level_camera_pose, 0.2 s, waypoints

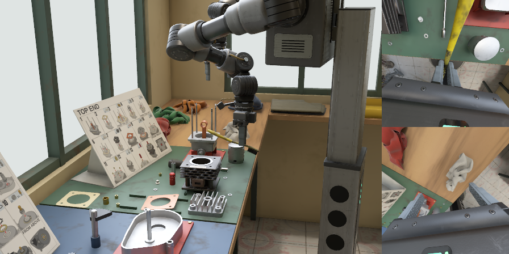R 122 346 2002, 0 100 0, 83 0 56, 110. L 182 512 1551, -2 100 -4, 38 5 93, 11. Base. Camera 1435, 0 28 96, 100 1 0
R530586750500600500583500556110 L546628638498600496538505593011 B500500500

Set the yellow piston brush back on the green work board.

L545628633497599487569511572000
